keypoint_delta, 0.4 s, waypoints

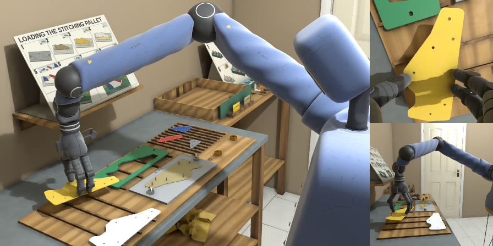R -364 738 1286, 0 100 -1, 61 0 -79, 72, tips 0 -48 177, 15 47 178, -15 47 179. Base. Camera 826, -1 39 92, 100 3 0

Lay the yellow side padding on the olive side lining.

R577500539562501505441501497t500516498i500488499m500488499 B500500500
